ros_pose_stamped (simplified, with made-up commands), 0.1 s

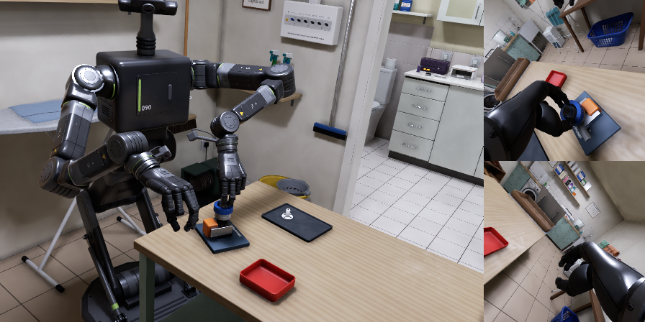R 646 -279 1025, 45 -4 -89, 85 31 42, 22, tips 15 28 124, 24 65 125, 6 65 125, -10 40 66, -21 39 60. L 469 -6 932, 0 1 -100, -91 41 0, 28, tips 15 -25 124, 24 -68 125, 6 -69 125, -10 -40 65, -21 -39 59. Base. Camera 1329 -766 1541, -67 63 -39, 66 75 9
right_pose: {position: {x: 0.6463, y: -0.2785, z: 1.0252}, orientation: {x: 0.573, y: 0.785, z: 0.122, w: 0.200}}
right_gripper: {position: 0.0222}
right_thumb: {thumb_x: 0.0150, thumb_y: 0.0280, thumb_z: 0.1243}
right_index: {index_x: 0.0237, index_y: 0.0653, index_z: 0.1255}
right_middle: {middle_x: 0.0060, middle_y: 0.0653, middle_z: 0.1254}
right_ring: {ring_x: -0.0097, ring_y: 0.0401, ring_z: 0.0665}
right_little: {little_x: -0.0208, little_y: 0.0391, little_z: 0.0597}
left_pose: {position: {x: 0.4694, y: -0.0064, z: 0.9319}, orientation: {x: -0.542, y: 0.840, z: 0.003, w: 0.001}}
left_gripper: {position: 0.0280}
left_thumb: {thumb_x: 0.0154, thumb_y: -0.0255, thumb_z: 0.1239}
left_index: {index_x: 0.0235, index_y: -0.0683, index_z: 0.1249}
left_middle: {middle_x: 0.0061, middle_y: -0.0687, middle_z: 0.1245}
left_ring: {ring_x: -0.0096, ring_y: -0.0400, ring_z: 0.0653}
left_little: {little_x: -0.0212, little_y: -0.0391, little_z: 0.0591}
base: {forward: 0.0000, left: 0.0000, turn_left: 0.000}

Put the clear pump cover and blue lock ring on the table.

right_pose: {position: {x: 0.6465, y: -0.2784, z: 1.0254}, orientation: {x: 0.573, y: 0.785, z: 0.122, w: 0.200}}
right_thumb: {thumb_x: 0.0152, thumb_y: 0.0279, thumb_z: 0.1243}
right_index: {index_x: 0.0239, index_y: 0.0654, index_z: 0.1247}
right_middle: {middle_x: 0.0060, middle_y: 0.0652, middle_z: 0.1255}
right_ring: {ring_x: -0.0098, ring_y: 0.0400, ring_z: 0.0668}
right_little: {little_x: -0.0205, little_y: 0.0391, little_z: 0.0597}
left_pose: {position: {x: 0.4708, y: -0.0058, z: 0.9317}, orientation: {x: -0.448, y: 0.894, z: -0.001, w: 0.001}}
left_gripper: {position: 0.0227}
left_thumb: {thumb_x: 0.0153, thumb_y: -0.0279, thumb_z: 0.1242}
left_index: {index_x: 0.0235, index_y: -0.0652, index_z: 0.1252}
left_middle: {middle_x: 0.0061, middle_y: -0.0657, middle_z: 0.1248}
left_ring: {ring_x: -0.0097, ring_y: -0.0400, ring_z: 0.0666}
left_little: {little_x: -0.0213, little_y: -0.0391, little_z: 0.0604}
base: {forward: -0.0001, left: 0.0001, turn_left: 0.000}
